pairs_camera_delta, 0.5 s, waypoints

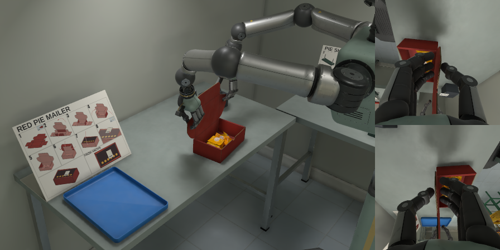R 170 -134 1900, -15 93 33, 84 29 -45, 11, tips 0 -16 145, 23 13 147, 0 13 147, -23 11 147. L 15 -14 1700, 10 72 69, -85 -30 44, 13, tips 0 15 145, 23 -15 146, 0 -16 146, -23 -13 147. Base. Camera 1051, 2 -85 -52

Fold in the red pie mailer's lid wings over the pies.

R: position x=+0 y=+0 z=+0 grip=-11 thumb thumb_x=+0 thumb_y=+8 thumb_z=+0 index index_x=+0 index_y=-9 index_z=+0 middle middle_x=+0 middle_y=-8 middle_z=+0 ring ring_x=+0 ring_y=-7 ring_z=+0 | L: position x=+0 y=+0 z=+0 grip=-13 thumb thumb_x=+0 thumb_y=-6 thumb_z=+0 index index_x=+0 index_y=+7 index_z=+0 middle middle_x=+0 middle_y=+7 middle_z=+0 ring ring_x=+0 ring_y=+8 ring_z=+0 | base forward=+0 left=+0 turn_left=+0.0
